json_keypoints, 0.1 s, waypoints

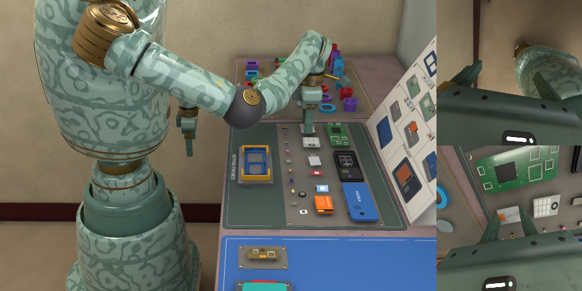R 528 -20 824, -1 0 -100, 0 -100 0, 43. L 169 309 570, -1 -1 -100, 1 -100 1, 110. Base. Camera 366 -1147 1433, -6 86 -51, 100 5 -4
{"right": {"points": [529.5, -19.9, 944.2, 528.5, 11.2, 824.1, 528.3, -52.0, 824.3]}, "left": {"points": [170.1, 309.7, 690.2, 170.1, 243.9, 570.7, 168.5, 373.9, 569.8]}, "base": [0.0, 0.0, 0.000]}

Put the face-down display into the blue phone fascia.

{"right": {"points": [524.1, -26.9, 958.5, 523.7, 2.8, 838.5, 523.6, -56.7, 838.5]}, "left": {"points": [170.1, 310.0, 690.6, 169.9, 244.0, 571.1, 168.3, 374.0, 570.0]}, "base": [0.4, 0.0, 0.001]}
